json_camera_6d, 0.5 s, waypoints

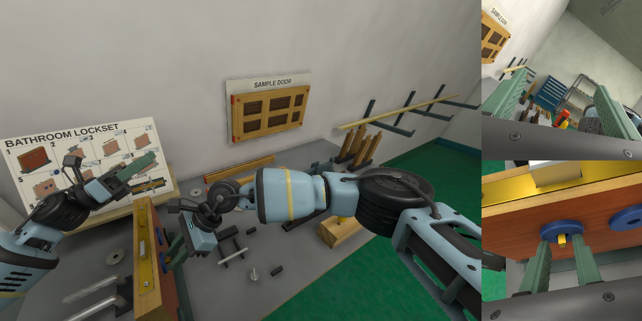R -166 238 420, -64 76 12, -48 -51 72, 26. L -230 -5 429, 79 -57 22, 37 16 -91, 78. Base. Head 2 35. Camera 1429, 0 -82 -57
{"right": {"position": [-0.166, 0.238, 0.420], "rotation": [-0.606, -0.401, -0.687, -0.477, -0.508, 0.717], "gripper": 0.026}, "left": {"position": [-0.230, -0.005, 0.429], "rotation": [-0.488, -0.805, -0.337, 0.372, 0.158, -0.915], "gripper": 0.078}, "base": [0.000, 0.000, 0.000], "head": [0.034, 0.603]}

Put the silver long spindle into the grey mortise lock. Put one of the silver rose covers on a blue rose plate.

{"right": {"position": [-0.140, 0.224, 0.432], "rotation": [-0.605, -0.401, -0.688, -0.477, -0.509, 0.716], "gripper": 0.036}, "left": {"position": [-0.168, -0.002, 0.528], "rotation": [-0.362, -0.928, -0.092, 0.442, -0.084, -0.893], "gripper": 0.078}, "base": [0.000, 0.000, 0.000], "head": [0.034, 0.602]}
